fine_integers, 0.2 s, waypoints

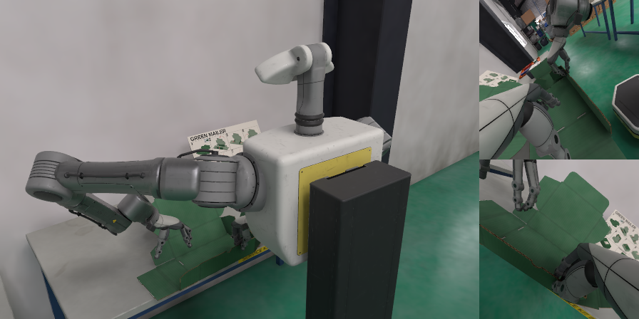R 435 -39 863, 2 0 -100, 99 10 2, 0, tips 18 46 133, 25 60 135, 6 61 134, -11 61 131. L 491 197 913, 0 0 -100, -13 99 0, 104, tips 9 10 133, 25 -107 136, 7 -113 135, -11 -113 131. Base. Camera -629 612 1726, 79 -48 -39, -53 -84 -3
43484,-3889,86342,20949,23252,163,0,1788,4576,13267,2480,5955,13452,593,6061,13429,-1127,6056,13103,49069,19714,91347,2023,-31324,-22,10370,872,1028,13297,2469,-10739,13634,677,-11260,13500,-1130,-11321,13102,0,0,0

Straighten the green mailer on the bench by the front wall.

42562,-3999,86179,20723,23000,785,0,1786,6666,12269,2243,4680,12882,574,5518,13194,-1118,5669,12928,49046,19712,91355,2025,-31328,-30,10314,883,955,13336,2500,-11126,13497,667,-11199,13521,-1127,-11283,13098,2,-4,2
